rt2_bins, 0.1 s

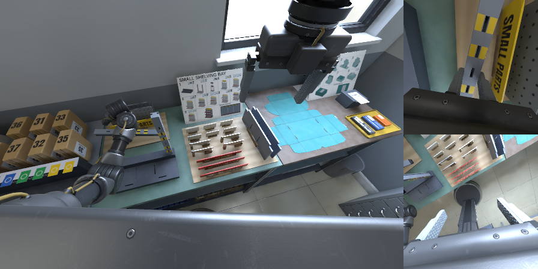R 362 -139 562, 0 0 -100, 0 -100 0, 110. L 570 404 112, 11 11 -99, 99 9 12, 30. Base. Head 2 56. Camera 122 2 763, 56 2 -83, 3 -100 0

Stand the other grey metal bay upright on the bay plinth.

0 128 128 128 128 128 128 0 124 132 134 136 121 118 217 128 128 128 128 128
